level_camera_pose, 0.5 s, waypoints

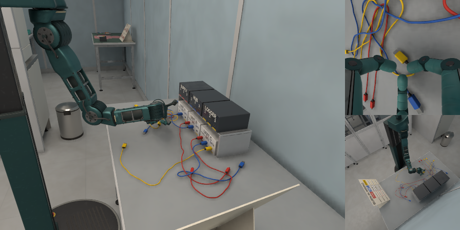R -51 557 1109, 2 80 60, -3 60 -80, 20, tips 0 -20 134, 15 9 134, -15 8 134. Base. Camera 596, 1 42 91, 100 -3 0
R487639527502580560497560420020t500500500i500500500m500500500 B500500500

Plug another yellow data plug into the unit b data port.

R487641532502580560497560420034t500495502i507504503m493505503
